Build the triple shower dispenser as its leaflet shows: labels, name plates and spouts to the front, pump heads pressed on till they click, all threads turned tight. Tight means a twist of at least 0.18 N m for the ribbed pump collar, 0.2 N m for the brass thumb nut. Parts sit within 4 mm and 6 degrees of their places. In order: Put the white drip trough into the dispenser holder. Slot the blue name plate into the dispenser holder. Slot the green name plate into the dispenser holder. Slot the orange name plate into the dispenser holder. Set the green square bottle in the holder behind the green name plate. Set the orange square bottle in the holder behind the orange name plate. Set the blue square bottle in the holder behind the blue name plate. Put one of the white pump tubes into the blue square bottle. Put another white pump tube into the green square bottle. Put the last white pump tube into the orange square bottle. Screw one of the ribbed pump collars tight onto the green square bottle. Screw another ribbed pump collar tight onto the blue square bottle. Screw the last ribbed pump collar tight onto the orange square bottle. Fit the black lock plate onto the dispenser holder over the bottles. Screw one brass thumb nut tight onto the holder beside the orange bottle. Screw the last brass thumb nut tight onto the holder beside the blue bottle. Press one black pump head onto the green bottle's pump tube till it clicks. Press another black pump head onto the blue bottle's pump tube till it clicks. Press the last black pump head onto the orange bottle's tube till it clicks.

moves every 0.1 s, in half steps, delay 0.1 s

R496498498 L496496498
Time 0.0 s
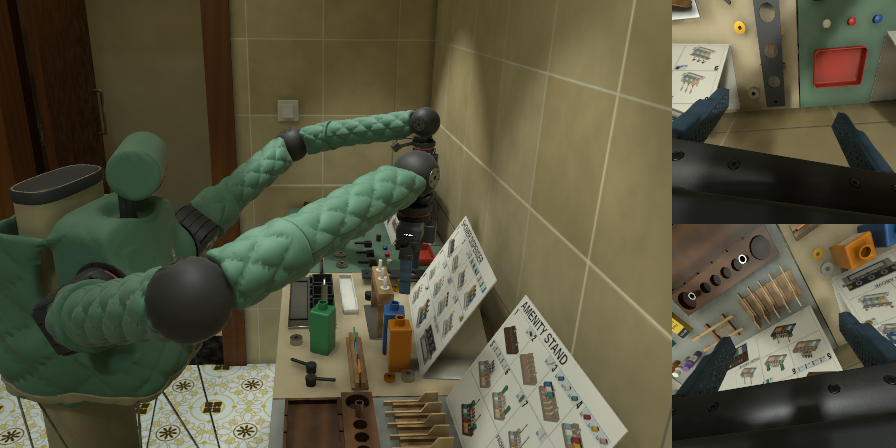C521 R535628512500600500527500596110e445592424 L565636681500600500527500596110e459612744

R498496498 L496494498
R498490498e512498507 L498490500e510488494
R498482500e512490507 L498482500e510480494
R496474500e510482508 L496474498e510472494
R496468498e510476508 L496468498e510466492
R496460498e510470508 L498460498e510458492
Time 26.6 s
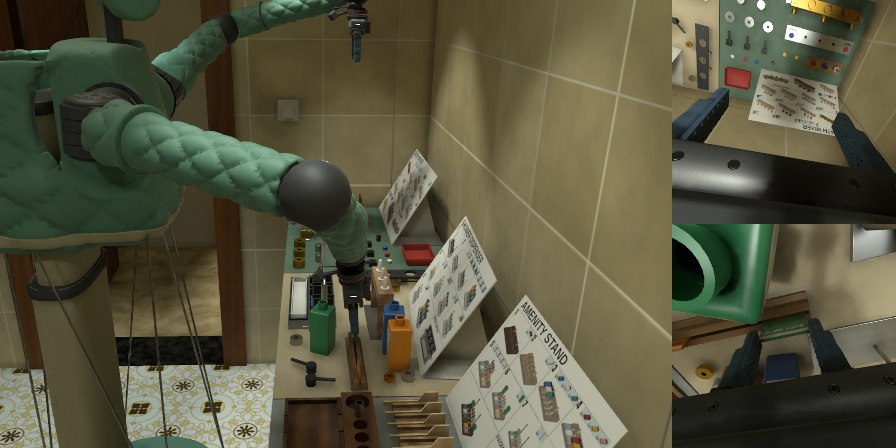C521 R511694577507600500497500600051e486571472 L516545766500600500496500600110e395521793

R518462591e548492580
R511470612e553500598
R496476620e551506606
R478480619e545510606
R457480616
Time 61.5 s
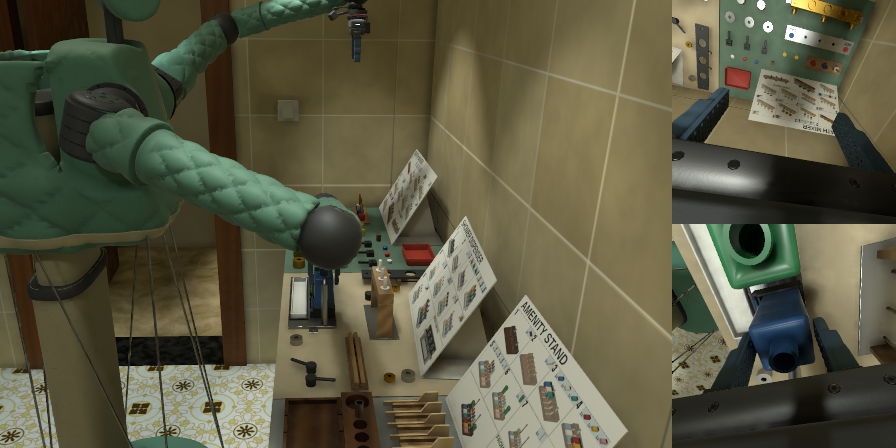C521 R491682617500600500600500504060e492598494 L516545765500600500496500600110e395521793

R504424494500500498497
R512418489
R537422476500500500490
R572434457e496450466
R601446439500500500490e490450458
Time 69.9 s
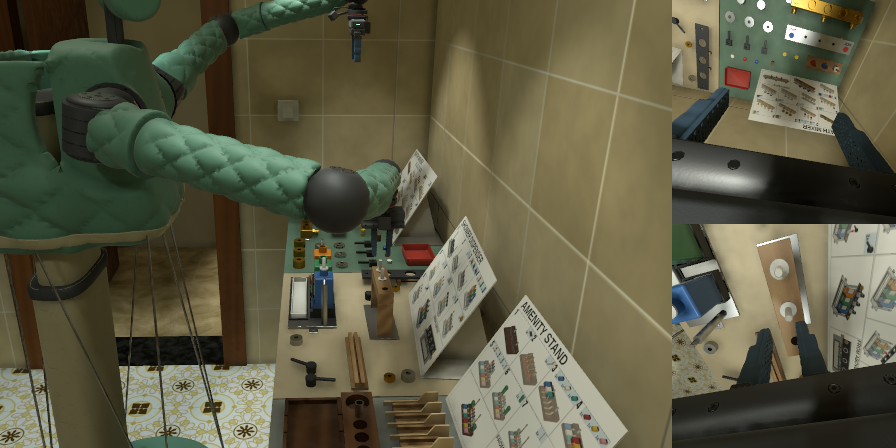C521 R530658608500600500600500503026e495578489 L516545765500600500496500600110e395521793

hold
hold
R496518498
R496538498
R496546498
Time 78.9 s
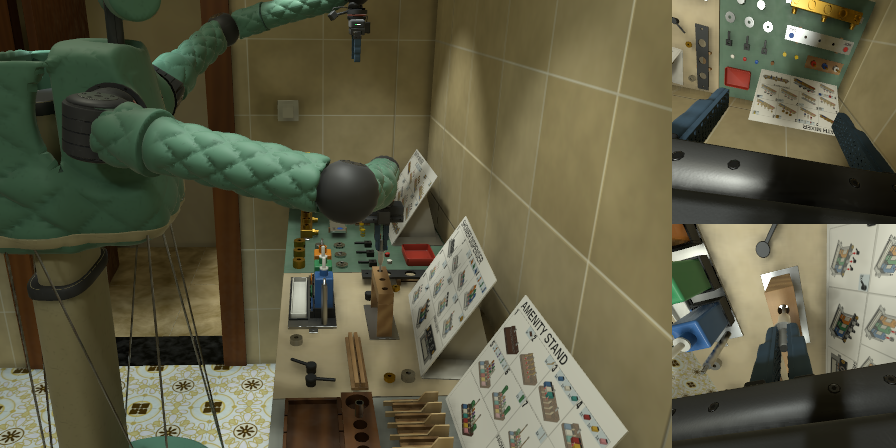C521 R530655622501600500600499504009e499578500 L516544765500600500496500600110e395521793

R490404504e509458514
R479410513e509460516
R452432538
R425454562
R410470576
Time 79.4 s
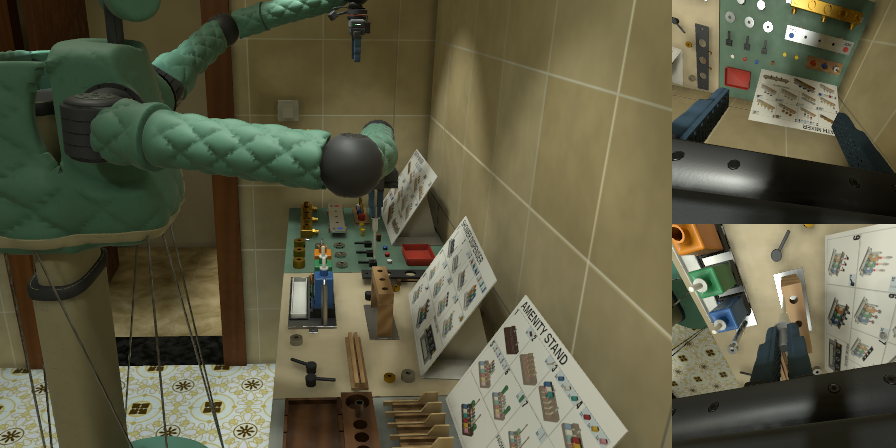C521 R524634627500600500600500504009e501566501 L516544765500600500496500600110e395521793

R408478576
R407486574
R406488577
R411496572
R415504566
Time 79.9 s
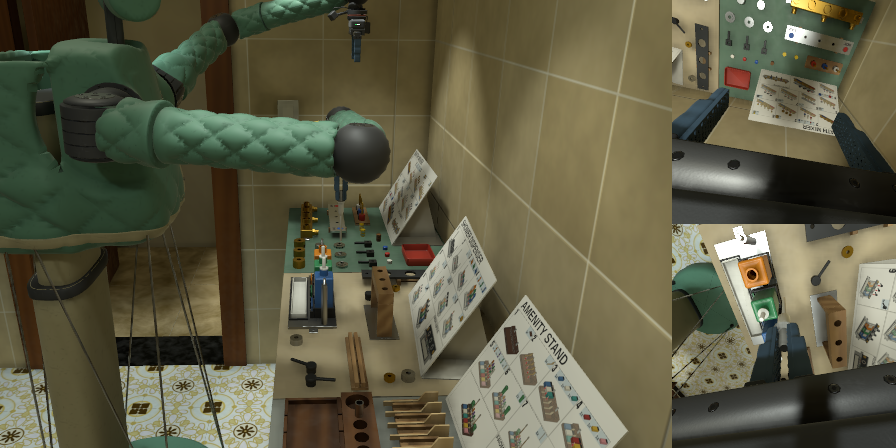C521 R500630648501600500600499504009e506565520 L516545766500600500497500600110e395521793

R436522547
R465532526e504520540
R486524509
R496508500
hold
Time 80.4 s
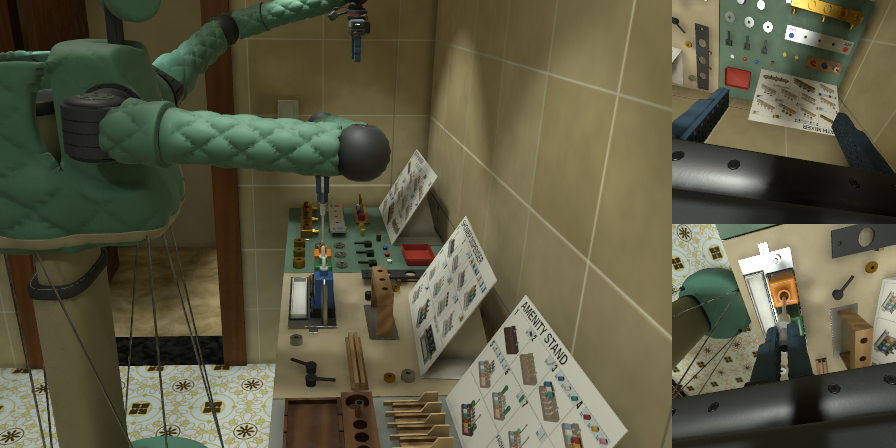C521 R489636657501600500600500504009e507568532 L516545765500600500497500600110e396521793

hold
R498528498
R498562498
R498588498
R500594498
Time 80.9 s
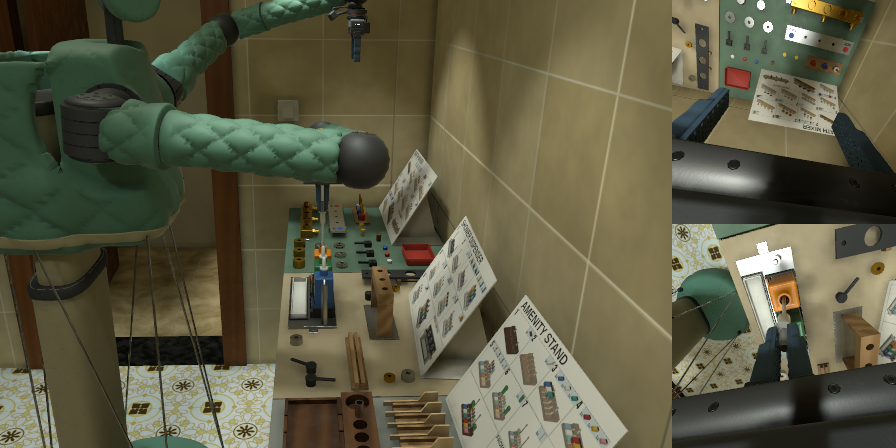C521 R489644657500600500600500504009e507572533 L516544766500600500496500600110e395521793

R498590496
R498580496
R496566498
R496554498
R498534498
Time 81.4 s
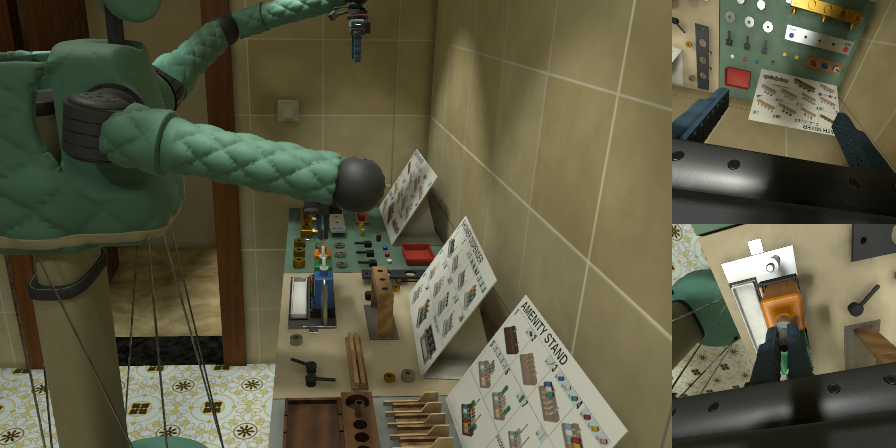C521 R489666657500600500600500504009e506585534 L516544765500600500496500600110e396521793

R498516498
R498504498
hold
hold
R498500498500500500513
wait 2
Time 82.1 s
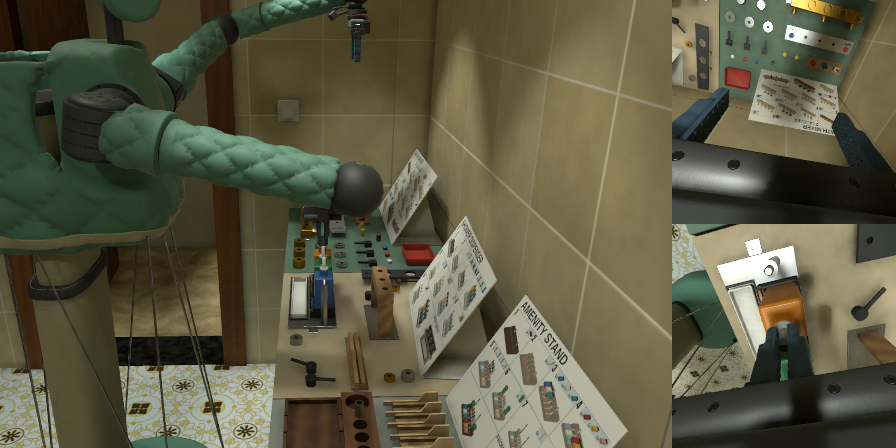C521 R489670657500600500600500504009e505588534 L516544765500600500496500600110e396521793

hold
R498478498
R498448496
R493430476500494500504
R485436441500486500500
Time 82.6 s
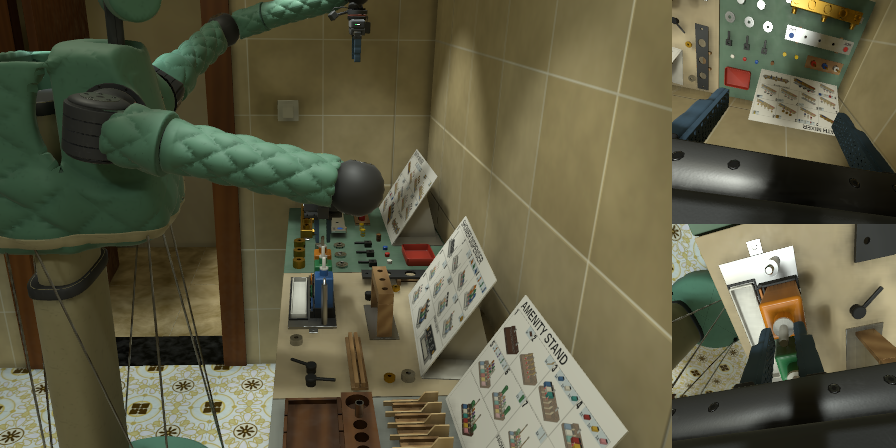C521 R489666657500600500600500504022e505585534 L516545765500600500497500600110e396521793

R477452403500478500504
R474472379500472500500e485470395
R472488369500470500505e477476389
R470496367500470502500e470478383
R470508367500470502504
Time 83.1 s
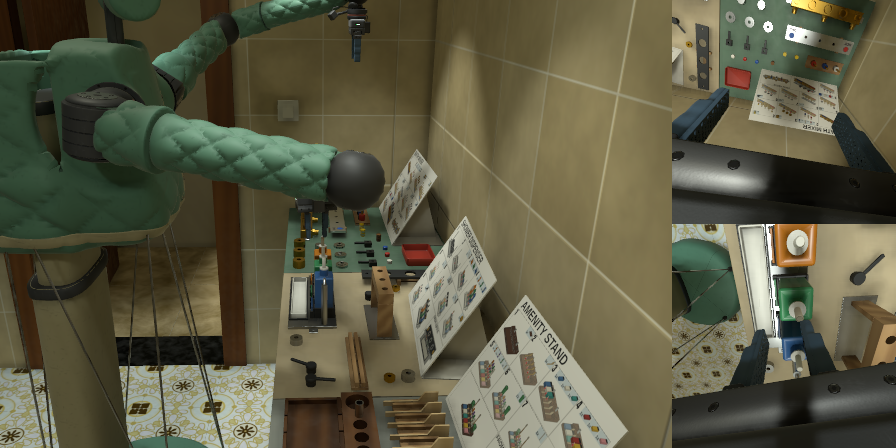C521 R485655633501600500597499524035e503576510 L516544765500600500497500600110e396520793

R470514369498470500500
R470526373498470500504
R472540375498470500500e445500390
R474560381500470500505
R477576397500470500500
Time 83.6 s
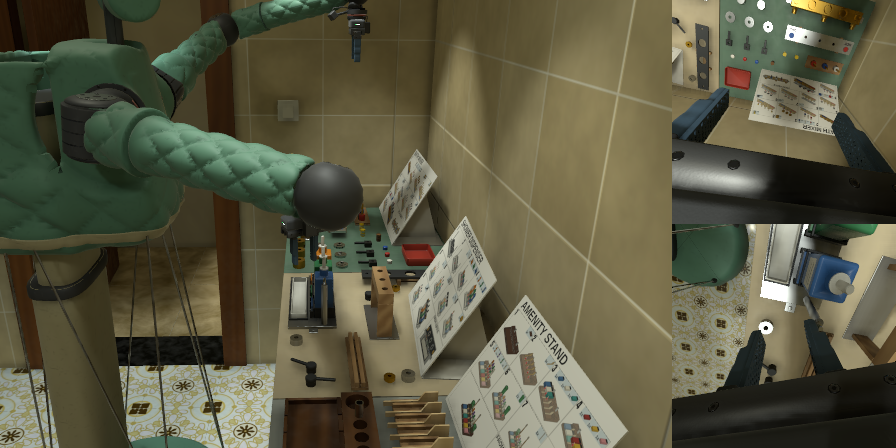C521 R478660603500600500588499547043e490574478 L516545766500600500496500600110e395521793

R480598415498470502500
R485610441498470500500e475542475
R490608464500474500500e490540498
R495590482500482500500
R498564492500490500500
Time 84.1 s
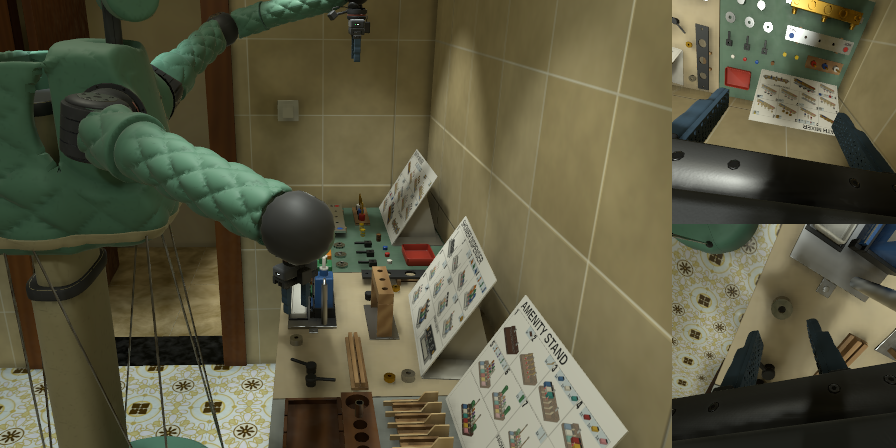C521 R473686581500600500571500570048e480583465 L516544765500600500497500600110e396521793

hold
R496504498
hold
hold
R498518498
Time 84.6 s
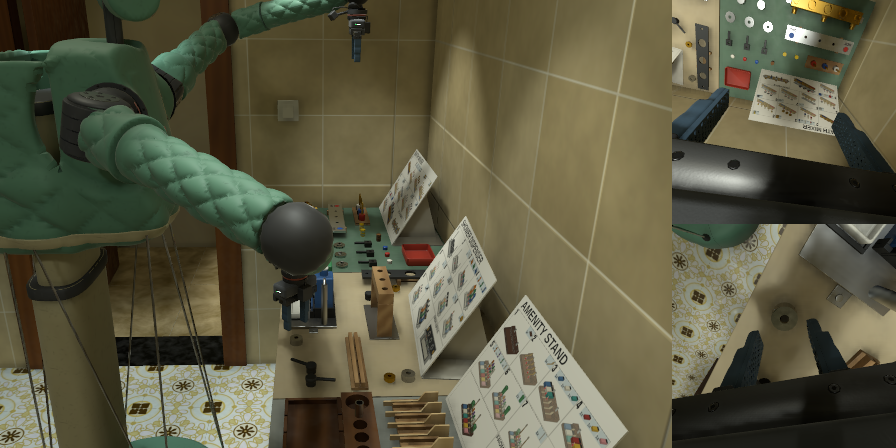C521 R473694580500600500568500573048e479587465 L516544765500600500497500600110e396521793

R500536498
R498544498
R500536498
R498534498
R498530498500500498460
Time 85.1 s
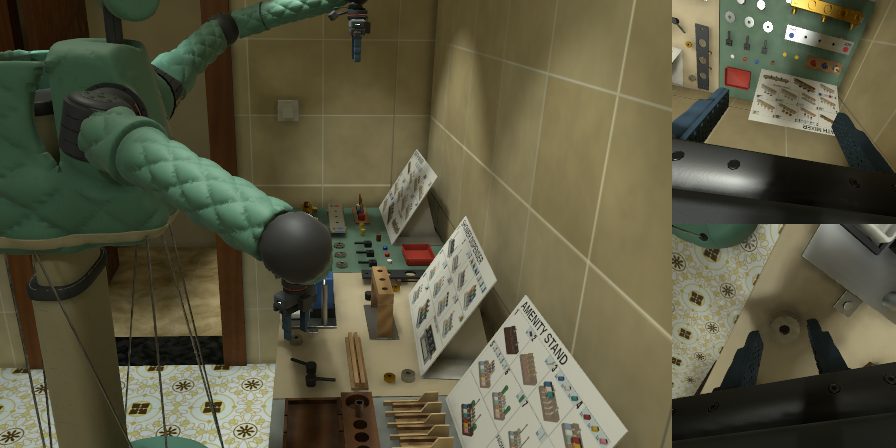C521 R473703580500600500568500573048e479592467 L516545765500600500497500600110e396521793

R498518498500500498460
R496506498500500500460
R498500498500500500490
R498496498500498500490
R498476500500496500490e510482506
